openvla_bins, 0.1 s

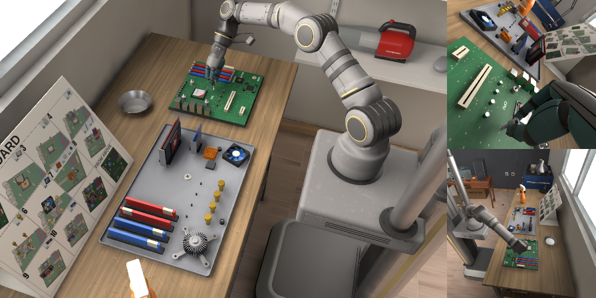R -29 -217 1341, -6 67 74, -54 60 -58, 1, tips 13 30 105, 13 49 106, 5 37 57. Base. Camera 926, 3 -65 -76

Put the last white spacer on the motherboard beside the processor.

128 131 131 128 128 128 0 128 128 128 128 128 128 128 128 128 128 128 128
